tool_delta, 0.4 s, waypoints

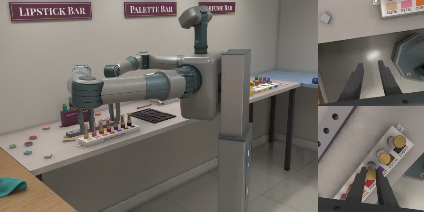R -257 532 1732, 0 100 0, 95 0 -31, 24. L -339 485 1420, 0 100 0, 74 0 67, 36. Base. Camera 622, -1 26 97, 100 3 0

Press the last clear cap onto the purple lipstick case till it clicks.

R501500503500500500512 L500500500 B500500500
